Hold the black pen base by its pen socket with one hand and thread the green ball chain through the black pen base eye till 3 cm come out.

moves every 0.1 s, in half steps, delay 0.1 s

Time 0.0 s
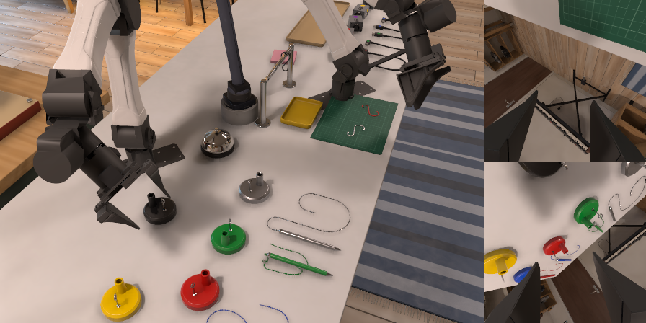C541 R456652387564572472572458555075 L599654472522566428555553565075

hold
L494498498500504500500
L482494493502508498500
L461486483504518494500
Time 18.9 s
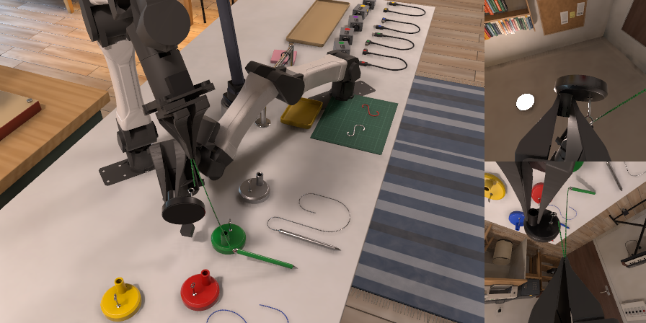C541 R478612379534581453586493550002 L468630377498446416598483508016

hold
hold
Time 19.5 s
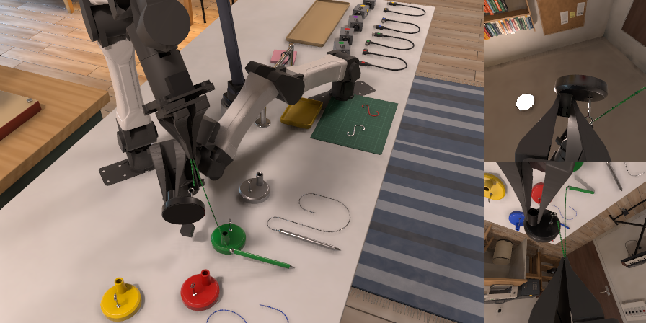C541 R478612379534581453586493550002 L468630377498446416598483508016

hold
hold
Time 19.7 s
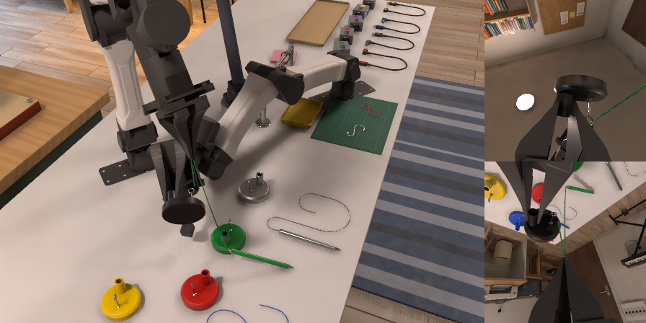C541 R478612379534581453586493550002 L468630377498446416598483508016

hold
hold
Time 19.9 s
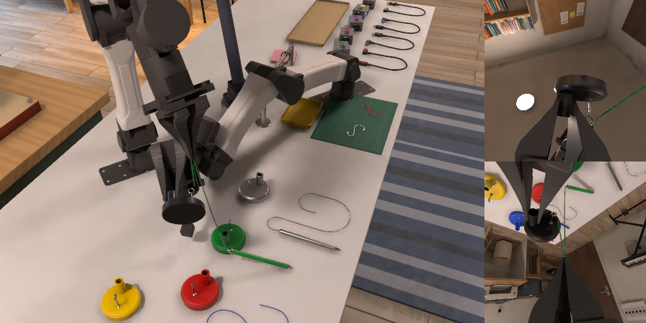C541 R478612379534581453586493550002 L468630377498446416598483508016

hold
hold
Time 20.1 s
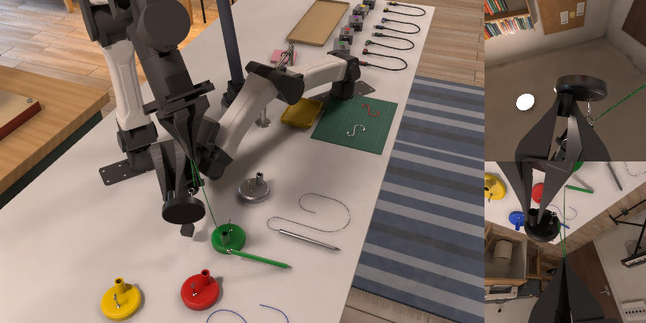C541 R478612379534581453586493550002 L468630377498446416598483508016

R496500502
R494502504
R492506503
R492508503
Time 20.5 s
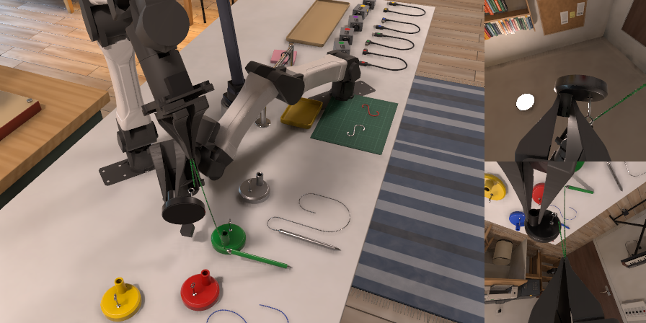C541 R478613380534582453586493550002 L468630377498446416598483508016

R494508502
R496510500
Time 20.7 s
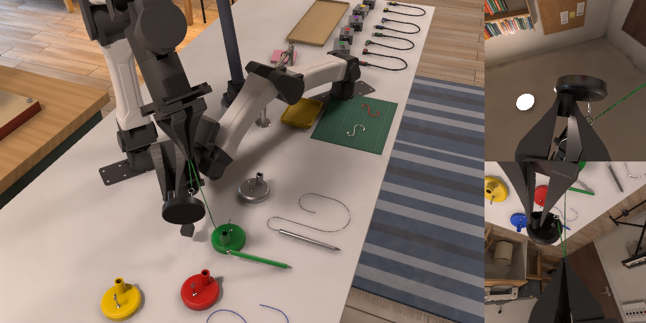C541 R477614380534582453586493550002 L468630377498446416598483508016

R498512500
R498514500
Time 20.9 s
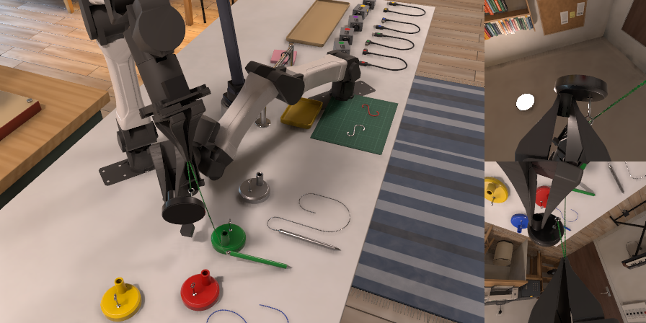C541 R477615380534582453586493550002 L468630377498446416598483508016

R500514500
R500516500
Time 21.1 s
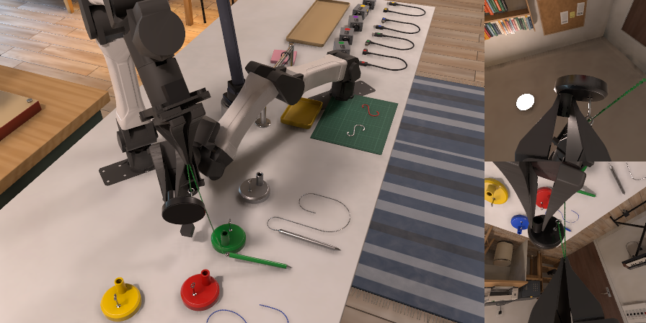C541 R477616380534582453586493550002 L468630377498446416598483508016

R500512500
R500508500
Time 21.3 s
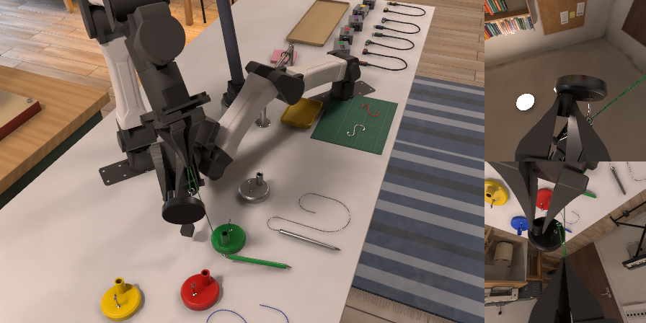C541 R477618380534582453586493550002 L468630377498446416598483508016

R500504500
hold
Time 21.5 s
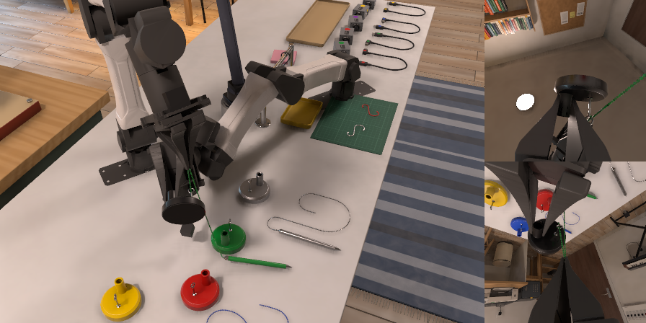C541 R477619380534582453586493550002 L468630377498446416598483508016

hold
hold
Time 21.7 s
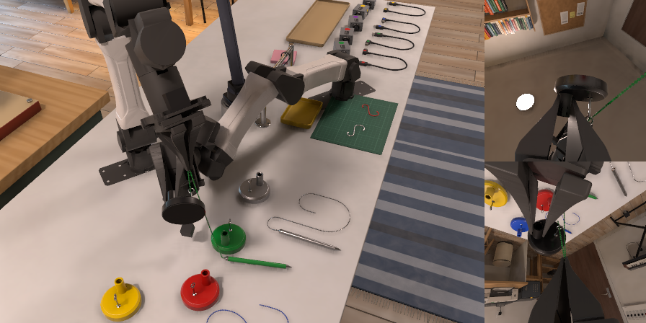C541 R477619380534582453586493550002 L468630377498446416598483508016

R500498500
hold
R500500500
R500504500
R500512500
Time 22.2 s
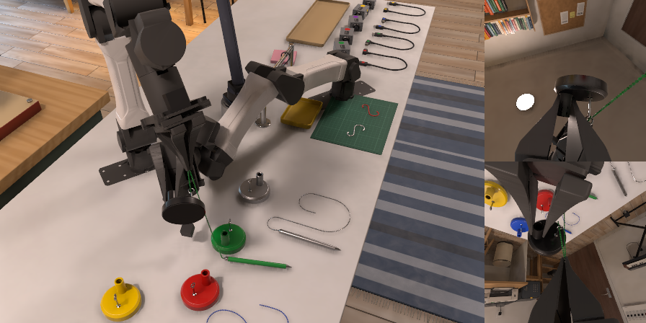C541 R477619380534582453586493550002 L468630377498446416598483508016

R500520500
R500526500
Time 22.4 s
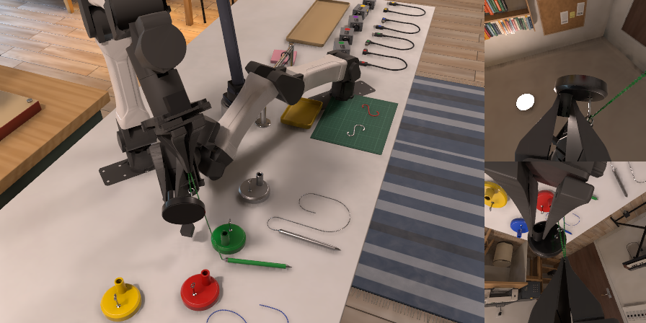C541 R477621380534582453586493550002 L468630377498446416598483508016

R500526500
R493524508500500498500 L499454520489506507500
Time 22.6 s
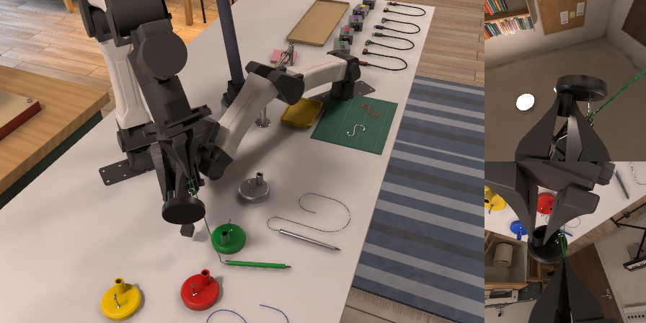C541 R477624380534582453586493550002 L468630377498446416598483508016

R487524517502500496500 L490458529496510504500
R476524530509500493500 L477466540508516501500
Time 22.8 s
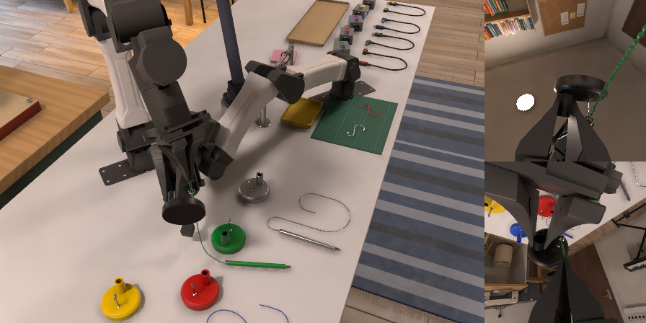C541 R475626381534582454586492550002 L467632379496449414598482506016

R467524540517500489500 L464462556518522499500
R463526543525502484500 L457456565524528498500
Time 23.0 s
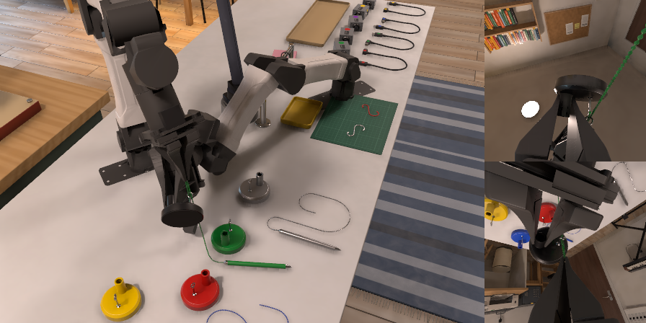C541 R472629384537583458586487549002 L464636382489459409597477498016

R463526545531502480500 L457452563528530498500
R465528542534502478500 L462454557528530498500
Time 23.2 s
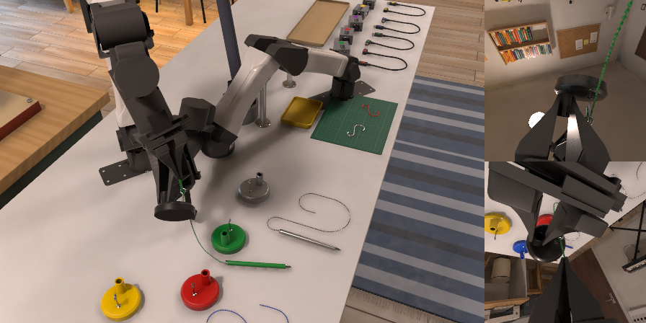C541 R469631388541584465586477546002 L460638388479473406596474486016

R465528538536502476500 L464462552530530496500
R468532534538502477500 L467470546532530496500
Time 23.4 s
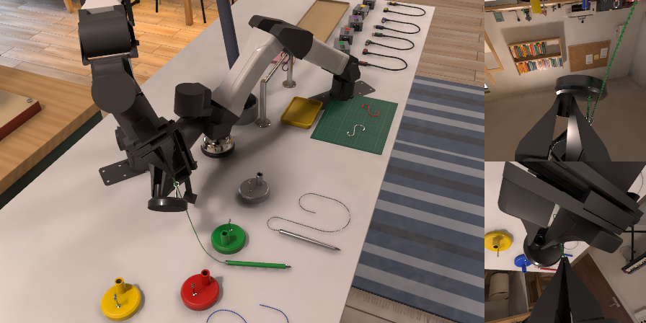C541 R465634392547584475584466543002 L456640392470487406593473474016

R470534530538502477500 L467474540532530494500
R470538528536502476500 L467474538532530494500
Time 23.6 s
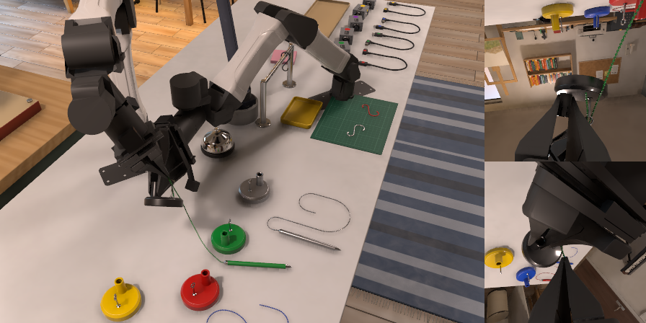C541 R462637395553583484581455537002 L454643396461503408588473461016

R470538526536502478500 L467472538532530494500
R470540526533502480500 L463466539532530496500
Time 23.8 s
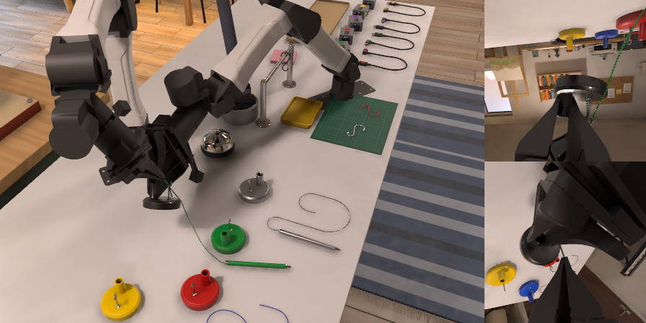C541 R459640397559581493578446531002 L452649400453521414582474449016

R472542524529502480500 L463462535530528498500
R474544524525502482500 L466460530528526500500
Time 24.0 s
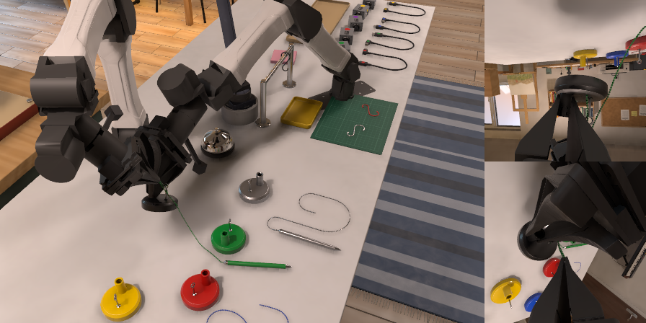C541 R457644399563578501575439525002 L450653405447537424575478438016

R476548522521502485500 L468466524528526500500
R478548523515500491500 L473482518528524500500
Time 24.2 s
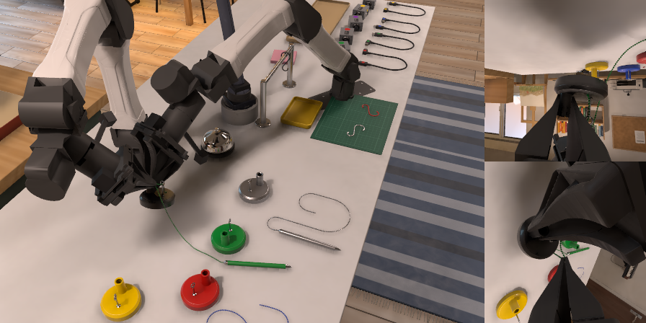C541 R454649401567574506572434520002 L447654409442548434569485429016

R480548521508500495500 L475498514526522498500
R485546517504500496500 L479508513522518498500
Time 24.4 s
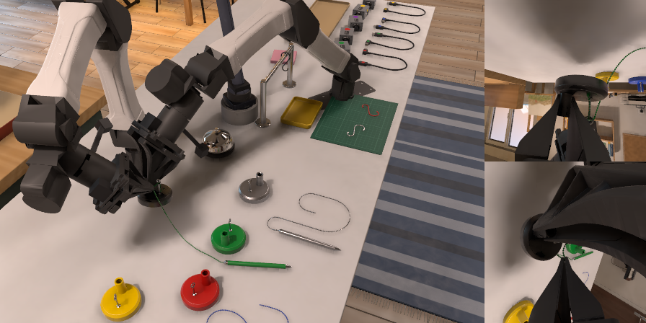C541 R452653403568573508571432518002 L446656412439558445563492422016

R487546515 L479508509516516499500
R489542513 L482502503508510503500
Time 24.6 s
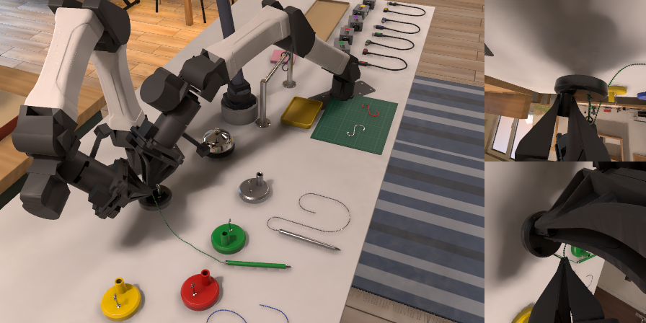C541 R451657404568572508571431517002 L445662415439565454558497419016

R491538511 L480494497500506506500
R493534510 L480486493
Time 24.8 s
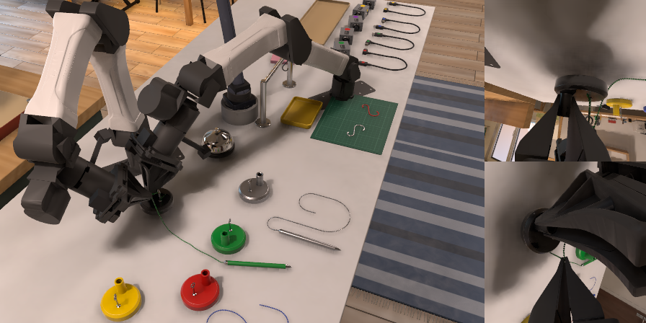C541 R450661405569572508570431517002 L444666416439568459556500417016

R495528508 L483480487
R496522506 L483478487
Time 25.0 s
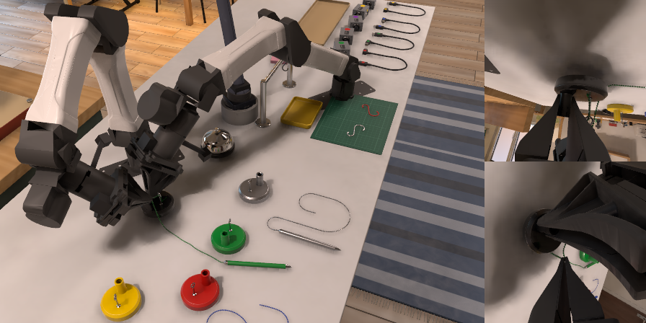C541 R450663406569572508570431517002 L444667416439567458556500417016

R498514504 L485478489
L489482491493500508500
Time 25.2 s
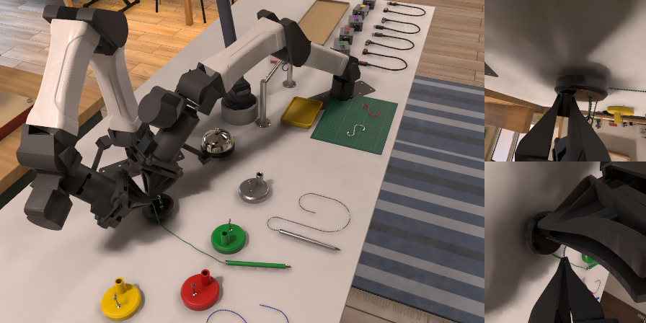C541 R450665406569572508570431517002 L444669416439568458556500417016

R498506502 L490488495496500506500
L490490499498502504500
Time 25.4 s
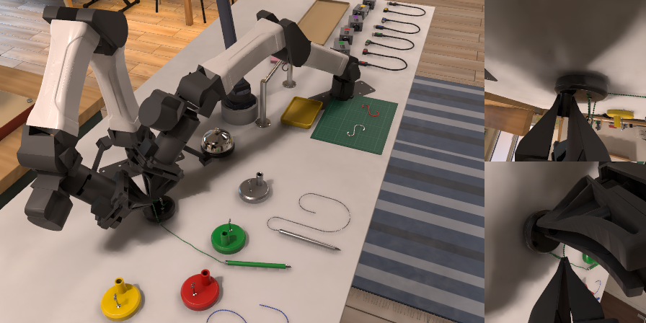C541 R450665406569572508570431517002 L444671417440569459556500417016

L496496498498500502500
L494498504
hold
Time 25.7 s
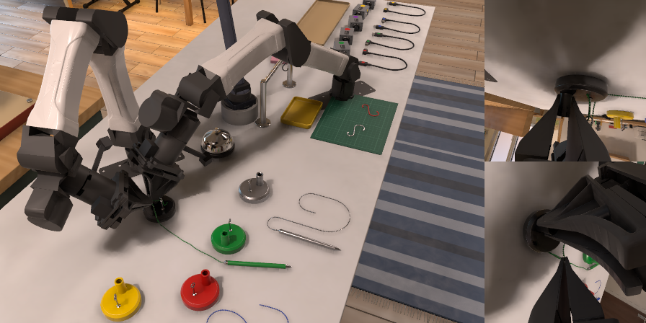C541 R450665406569572508570431517002 L444671417440569459556500417016

hold
R502506504
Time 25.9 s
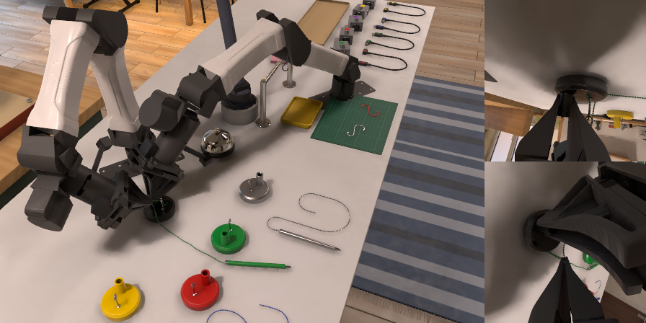C541 R450665406569572508570431517002 L444670417440568459556500417016

R508508507 L496500500
R510508507 L496500500
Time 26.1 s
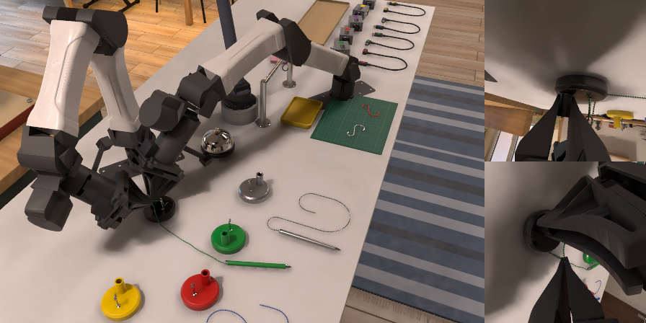C541 R450665407569572509570431517002 L444671417440568459556500417016

R510504505
hold
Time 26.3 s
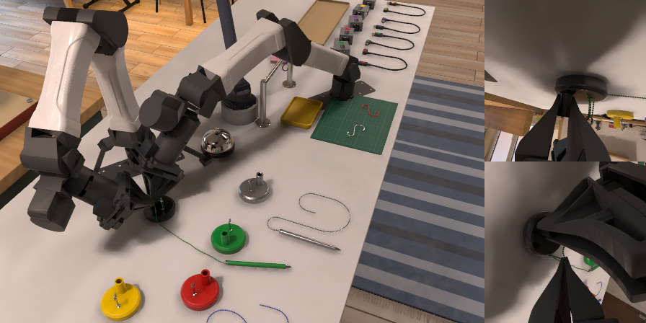C541 R451666407569572509570431517002 L445671417440568459556500417016

hold
hold
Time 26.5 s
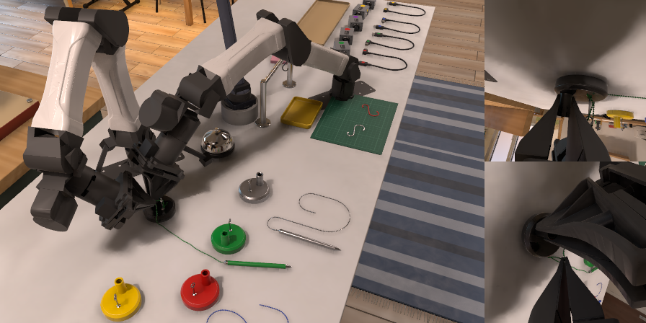C541 R451666408568572509571431517002 L444671417440568459556500417016

R504500500500500500511 L496500500500500502512
hold
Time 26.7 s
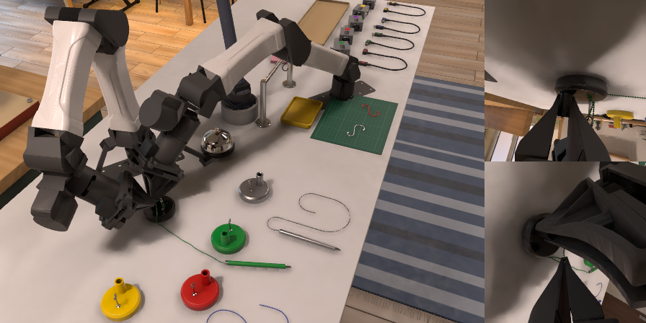C541 R451666408568572509571431517011 L445671417440568459556500417020

hold
hold
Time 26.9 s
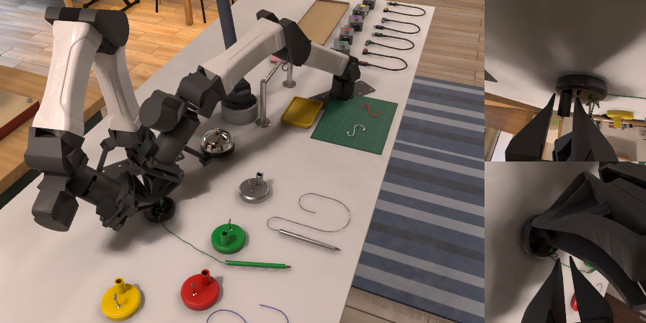C541 R451666408568572509571431517013 L444671417440568459556500417028

R498494500 L498494500
R492486497 L500484502
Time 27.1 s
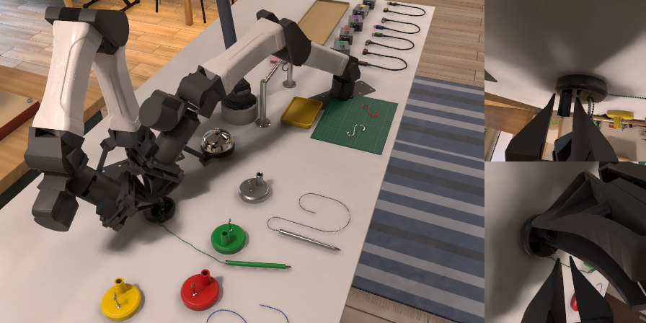C541 R451666407568572509571431517013 L445670417440568459556500417028

R491470491 L505468510
R489450483 L517442515
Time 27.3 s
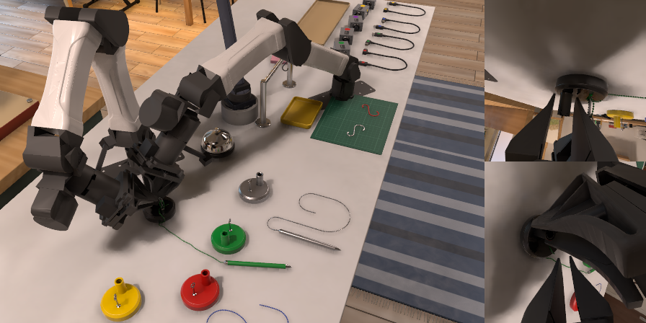C541 R451665408569572510570431516013 L445670417440568459556500417028

R501436482 L520424526
R519432483498500500500 L520416529
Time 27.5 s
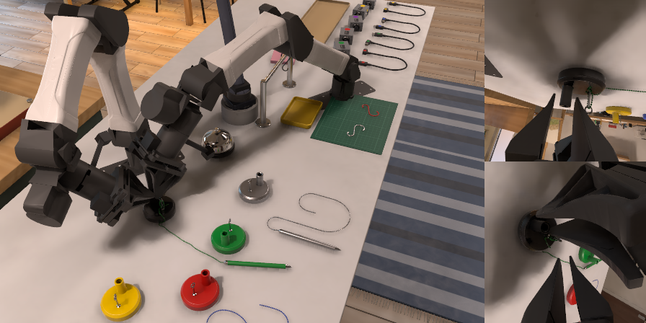C541 R450658405569572509570431517013 L447663419440568459556500417028

R529440488 L522428526
R529454492 L516448523
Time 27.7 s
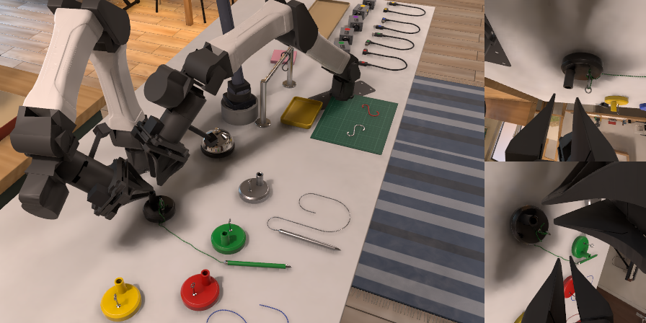C541 R453652404569572509570431517013 L449656421439568459556500417028

R520470495 L511472519
hold
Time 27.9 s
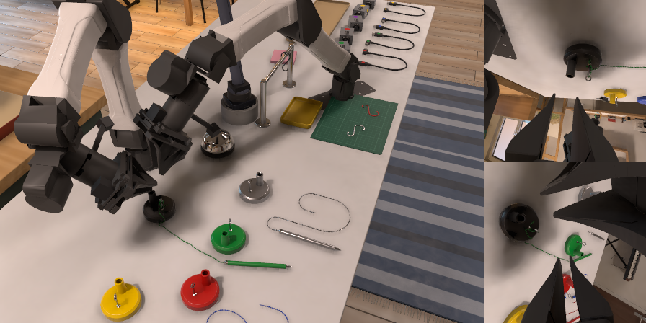C541 R455650404569572509570431517013 L450653423439568459556500417028

L501496508
hold
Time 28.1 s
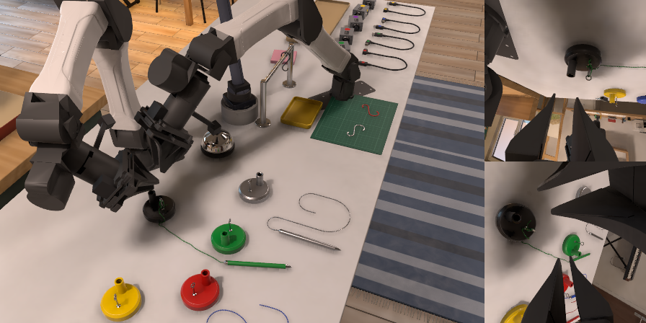C541 R455649404568572509571431517013 L450653423439568459556500417028

hold
hold
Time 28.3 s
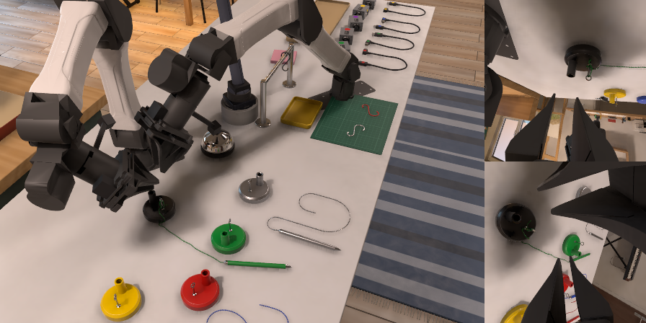C541 R455649404568572509571431517013 L450653423439568459556500417028

hold
hold
